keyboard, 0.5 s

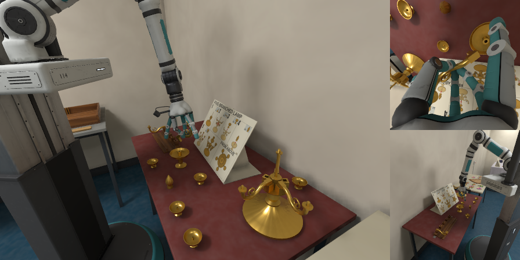R -66 342 752, 15 97 -19, 62 6 79, 6, tips 0 -12 145, 94 -30 144, 6 9 146, -6 9 146, -89 -29 145. Base. Camera 544, -3 40 92, 100 7 0

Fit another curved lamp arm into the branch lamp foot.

> d36 r8 s45 i6 e40 l7 z3
